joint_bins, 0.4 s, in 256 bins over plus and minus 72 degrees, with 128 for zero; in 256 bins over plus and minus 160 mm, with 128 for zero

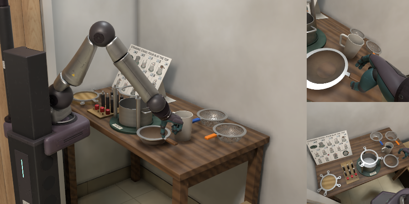R joints 73 36 12 108 65 33 -101, 378 -348 93, 10 17 -98, 96 -26 6, 49, tips 15 14 124, 24 79 126, 7 78 126, -10 41 66, -22 39 60. Torso joints 609. Base. Camera -1103 -1334 937, 75 55 -36, 59 -81 1

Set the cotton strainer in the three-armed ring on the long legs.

128 135 128 128 136 125 117 111 128 128 128 128 125 128 128 125 128 128 128 128 128 128 128 128 128 128 128
